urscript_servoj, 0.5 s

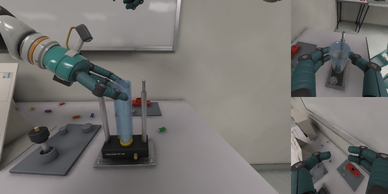R joints 83 84 -37 109 71 -69 130, 588 -290 1245, 84 13 -53, 16 -99 0, 38, tips 0 -28 129, 12 27 130, -12 27 130. L joints 73 18 -45 80 105 -73 32, 397 -170 982, -40 -74 -54, -87 49 -1, 41, tips 0 29 145, 12 -28 146, -12 -30 146. Torso joints 469. Base. Head -41 21. Camera 178 -61 1058, 71 -61 -36, -65 -76 0
servoj([1.4550, 1.4649, -0.6434, 1.9036, 1.2465, -1.2053, 2.2759]) # right
rq_move(178) # right
set_thumb([0.000, -0.028, 0.129]) # right
set_index([0.012, 0.027, 0.130]) # right
set_middle([-0.012, 0.027, 0.130]) # right
servoj([1.2779, 0.3194, -0.7891, 1.3898, 1.8260, -1.2807, 0.5627]) # left
rq_move(172) # left
set_thumb([0.000, 0.029, 0.145]) # left
set_index([0.012, -0.028, 0.146]) # left
set_middle([-0.012, -0.030, 0.146]) # left
set_torso([0.469])
set_base([0.000, 0.000, 0.0000])
set_head([-0.7104, 0.3656])

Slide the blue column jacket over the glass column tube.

set_thumb([0.000, -0.029, 0.129]) # right
set_index([0.012, 0.026, 0.130]) # right
servoj([1.2469, 0.3072, -0.8036, 1.3711, 1.8099, -1.2689, 0.5258]) # left
rq_move(203) # left
set_thumb([0.000, 0.020, 0.144]) # left
set_index([0.012, -0.022, 0.145]) # left
set_middle([-0.012, -0.022, 0.145]) # left
set_base([0.000, 0.000, 0.0004])
set_head([-0.7081, 0.3656])
